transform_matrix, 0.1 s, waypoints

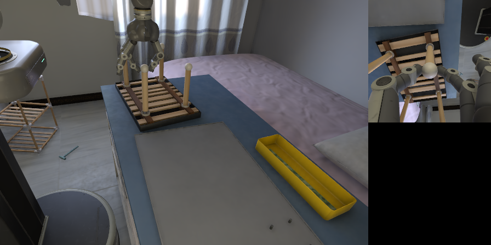R 489 162 1035, 0 0 -100, -100 2 0, 27, tips 0 -27 175, 30 95 176, 0 24 178, -30 95 176. Base. Camera 406 -676 1366, 25 78 -57, 96 -25 7
matrix: -0.016 -1.000 -0.001 0.489 -1.000 0.016 0.005 0.162 -0.005 0.001 -1.000 1.035; gripper: 0.027; thumb: 0.000 -0.027 0.175; index: 0.030 0.095 0.176; middle: 0.000 0.024 0.178; ring: -0.030 0.095 0.176
base: 0.000 0.000 0.000

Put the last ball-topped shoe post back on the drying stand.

matrix: -0.016 -1.000 -0.001 0.489 -1.000 0.016 0.004 0.162 -0.004 0.001 -1.000 1.031; gripper: 0.014; thumb: 0.000 -0.014 0.171; middle: 0.000 0.002 0.170; ring: -0.030 0.094 0.176
